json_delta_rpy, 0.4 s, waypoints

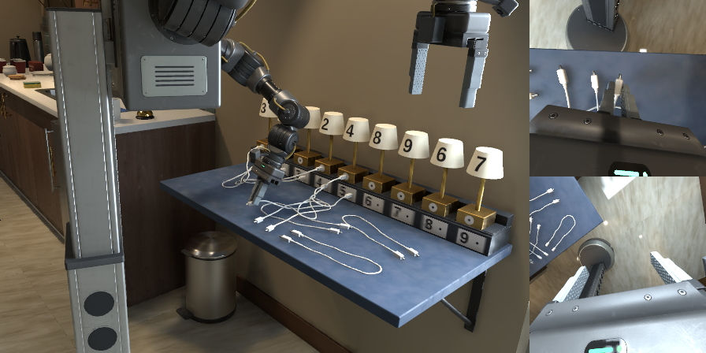R 418 -435 491, 0 0 -100, 0 -100 0, 110. L 354 231 54, -44 -6 -89, -14 99 0, 12. Base. Camera -111 -1039 604, 34 88 -33, 94 -35 3

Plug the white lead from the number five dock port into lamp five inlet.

{"right": {"position": {"x": -0.1, "y": 0.6, "z": 0.5}, "rotation": {"roll": -0.1, "pitch": 0.0, "yaw": 0.0}}, "left": {"position": {"x": 19.4, "y": 23.0, "z": 15.7}, "rotation": {"roll": 0.0, "pitch": 0.5, "yaw": 17.8}, "grip": 0.00}}
